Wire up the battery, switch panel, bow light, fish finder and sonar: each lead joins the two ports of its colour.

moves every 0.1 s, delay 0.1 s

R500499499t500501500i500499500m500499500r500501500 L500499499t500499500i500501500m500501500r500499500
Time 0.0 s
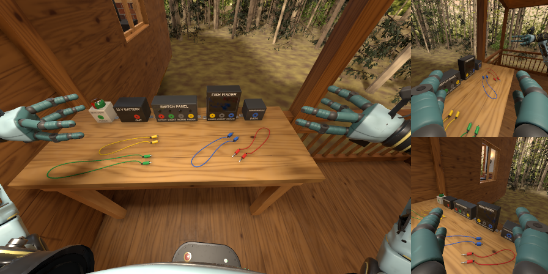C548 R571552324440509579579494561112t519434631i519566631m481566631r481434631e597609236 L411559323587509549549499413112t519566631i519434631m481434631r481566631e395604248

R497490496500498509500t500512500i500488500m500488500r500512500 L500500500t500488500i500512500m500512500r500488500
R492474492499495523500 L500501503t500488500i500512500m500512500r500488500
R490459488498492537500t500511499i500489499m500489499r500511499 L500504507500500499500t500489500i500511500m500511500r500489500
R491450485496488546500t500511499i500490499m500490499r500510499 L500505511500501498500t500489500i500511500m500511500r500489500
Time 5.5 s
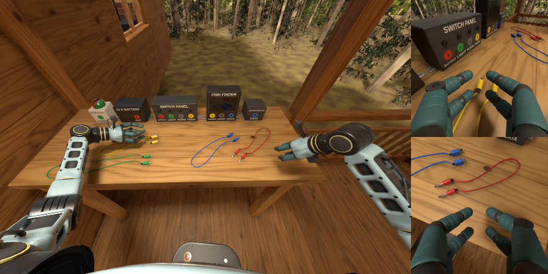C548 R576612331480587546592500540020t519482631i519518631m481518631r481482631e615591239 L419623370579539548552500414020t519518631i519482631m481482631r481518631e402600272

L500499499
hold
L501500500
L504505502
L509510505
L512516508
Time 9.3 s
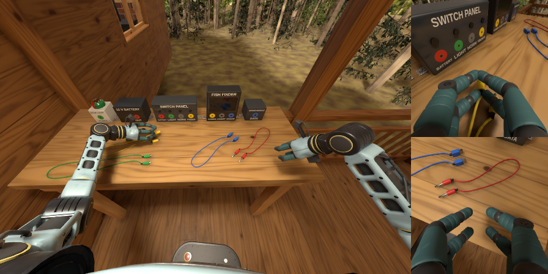C548 R576612331480587546592500540020t519482631i519518631m481518631r481482631e615591239 L432627376569549554562500421000t519502631i519493633m481495631r481512631e407604272

L542484507494480507500
L546486508495479504500
L549487509496478503500
L550490509499478501500
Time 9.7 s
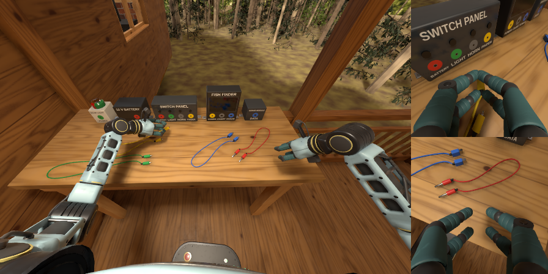C548 R576612331480587546592500540020t519482631i519518631m481518631r481482631e614591239 L446623379550558564578500438000t519502631i519493633m481495631r481512631e409607269

L550492510501477499500
L548495510504477498500
L545497509507478497500
L540500509509479497500
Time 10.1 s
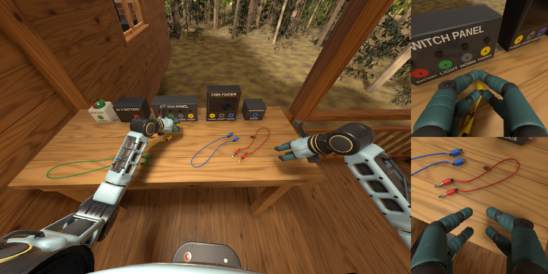C548 R576612331480587546592500540020t519482631i519518631m481518631r481482631e614591239 L462620383532557575592500460000t519502631i519493633m481495631r481512631e421611271

L535502508511480497500
L529505507512481497500
L523507507511483498500
L518510508509487499500
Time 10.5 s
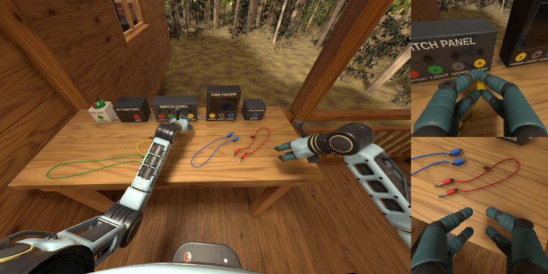C548 R576612331480587546592500540020t519482631i519518631m481518631r481482631e614591239 L474621387516546587598500483000t519502631i519493633m481495631r481512631e438615269

L513512509507491500500
L508511507504495500500
hold
hold
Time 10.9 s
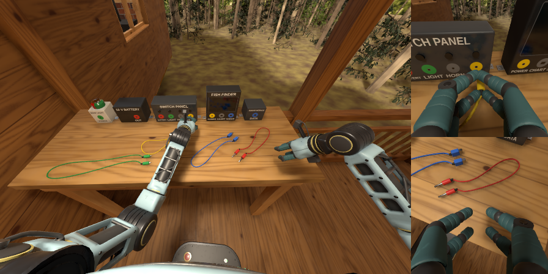C548 R576612331480587546592500540020t519482631i519518631m481518631r481482631e614591239 L478624390507540592600500493000t519502631i519493633m481495631r481512631e449615268

hold
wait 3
L498500499
hold
hold
